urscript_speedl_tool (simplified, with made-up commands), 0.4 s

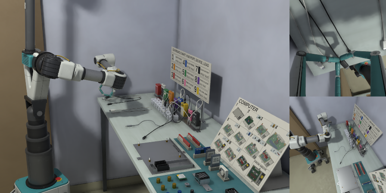R -239 772 2289, 1 100 0, -52 0 -85, 2, tips 0 -1 167, 11 6 168, -9 5 167. Base. Camera 796, 0 31 95, 100 -1 0

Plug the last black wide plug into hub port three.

speedl(in_tool([0.180, -0.043, -0.102, 0.42, 0.39, 0.18]), a=5)
rq_move(255)
set_thumb([0.000, 0.000, 0.000])
set_index([0.000, 0.000, 0.000])
set_middle([0.000, 0.000, 0.000])
set_base([0.000, 0.000, 0.000])
